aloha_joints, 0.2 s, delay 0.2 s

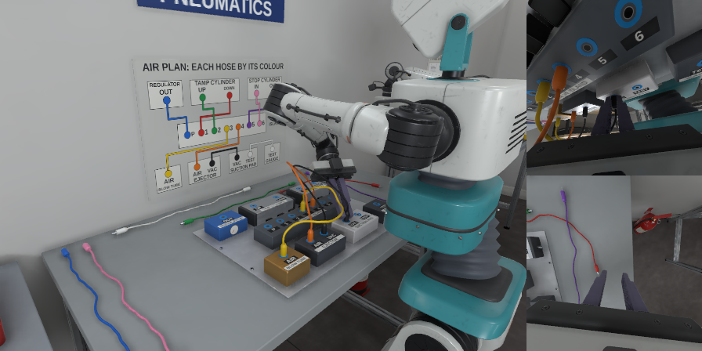R joints 108 79 -94 103 -84 103 -141, 401 -439 172, 0 0 -100, -25 -97 0, 36. L joints 96 -2 -119 81 -44 98 42, 262 50 58, -64 39 -66, -52 -86 0, 13. Torso joints 372. Base. Camera -167 799 462, 67 -66 -33, -70 -71 1
[1.680, -0.041, -2.069, 1.421, -0.770, 1.710, 0.737, 0.10, 1.890, 1.375, -1.647, 1.790, -1.458, 1.790, -2.467, 0.28, 0.372, 0.000, 0.000, 0.000]

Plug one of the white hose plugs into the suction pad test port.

[1.683, -0.040, -2.067, 1.423, -0.769, 1.710, 0.738, 0.21, 1.889, 1.375, -1.648, 1.791, -1.458, 1.788, -2.467, 0.28, 0.372, 0.000, 0.000, 0.000]
